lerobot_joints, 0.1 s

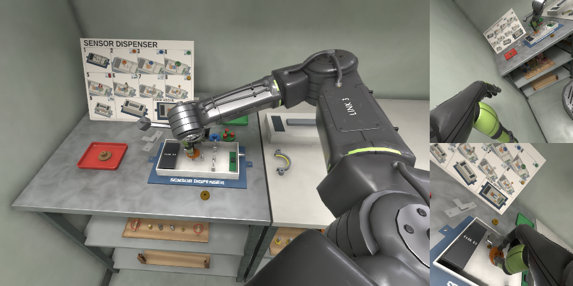R joints 95 49 -109 115 51 -86 112, 488 -250 863, 1 1 -100, 77 -64 0, 3, tips 16 34 124, 16 60 126, 7 44 69, -10 41 61, -21 40 55. L joints -18 70 70 121 107 -107 -7, 268 414 1075, 0 0 -100, -85 53 0, 96, tips 15 12 123, 21 -106 124, 4 -106 125, -13 -107 122, -28 -104 102. Torso joints 366. Base. Head -36 45. Camera 87 -47 1337, 57 -41 -71, -59 -81 0
{"right_j1.pos": 95.1, "right_j2.pos": 49.0, "right_j3.pos": -109.2, "right_j4.pos": 114.9, "right_j5.pos": 50.8, "right_j6.pos": -86.3, "right_j7.pos": 111.7, "right_grip.pos": 3, "right_thumb_x.pos": 15.6, "right_thumb_y.pos": 33.7, "right_thumb_z.pos": 124.5, "right_index_x.pos": 15.9, "right_index_y.pos": 60.0, "right_index_z.pos": 126.0, "right_middle_x.pos": 6.8, "right_middle_y.pos": 43.6, "right_middle_z.pos": 68.6, "right_ring_x.pos": -10.0, "right_ring_y.pos": 41.1, "right_ring_z.pos": 61.0, "right_little_x.pos": -21.2, "right_little_y.pos": 40.4, "right_little_z.pos": 55.0, "left_j1.pos": -18.0, "left_j2.pos": 69.8, "left_j3.pos": 70.5, "left_j4.pos": 121.3, "left_j5.pos": 106.9, "left_j6.pos": -106.7, "left_j7.pos": -7.0, "left_grip.pos": 100, "left_thumb_x.pos": 15.0, "left_thumb_y.pos": 12.0, "left_thumb_z.pos": 123.1, "left_index_x.pos": 21.1, "left_index_y.pos": -105.7, "left_index_z.pos": 124.2, "left_middle_x.pos": 4.0, "left_middle_y.pos": -106.2, "left_middle_z.pos": 125.3, "left_ring_x.pos": -12.5, "left_ring_y.pos": -106.9, "left_ring_z.pos": 121.5, "left_little_x.pos": -28.1, "left_little_y.pos": -104.4, "left_little_z.pos": 102.2, "t1.pos": 365.6, "forward.pos": 0.0, "left.pos": 0.0, "turn_left.pos": 0.0, "pan.pos": -36.0, "tilt.pos": 45.1}

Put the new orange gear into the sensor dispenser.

{"right_j1.pos": 95.1, "right_j2.pos": 49.1, "right_j3.pos": -109.2, "right_j4.pos": 114.8, "right_j5.pos": 50.8, "right_j6.pos": -86.2, "right_j7.pos": 111.6, "right_grip.pos": 0, "right_thumb_x.pos": 16.0, "right_thumb_y.pos": 39.4, "right_thumb_z.pos": 123.0, "right_index_x.pos": 16.5, "right_index_y.pos": 54.3, "right_index_z.pos": 123.9, "right_middle_x.pos": 6.7, "right_middle_y.pos": 43.5, "right_middle_z.pos": 69.1, "right_ring_x.pos": -10.1, "right_ring_y.pos": 41.3, "right_ring_z.pos": 60.9, "right_little_x.pos": -20.8, "right_little_y.pos": 40.3, "right_little_z.pos": 54.9, "left_j1.pos": -18.0, "left_j2.pos": 69.8, "left_j3.pos": 70.5, "left_j4.pos": 121.3, "left_j5.pos": 106.9, "left_j6.pos": -106.7, "left_j7.pos": -7.0, "left_grip.pos": 100, "left_thumb_x.pos": 15.0, "left_thumb_y.pos": 12.0, "left_thumb_z.pos": 123.1, "left_index_x.pos": 21.1, "left_index_y.pos": -105.6, "left_index_z.pos": 124.2, "left_middle_x.pos": 4.0, "left_middle_y.pos": -106.2, "left_middle_z.pos": 125.3, "left_ring_x.pos": -12.6, "left_ring_y.pos": -106.9, "left_ring_z.pos": 121.5, "left_little_x.pos": -28.2, "left_little_y.pos": -104.4, "left_little_z.pos": 102.2, "t1.pos": 365.7, "forward.pos": 0.0, "left.pos": 0.0, "turn_left.pos": 0.0, "pan.pos": -35.8, "tilt.pos": 45.1}
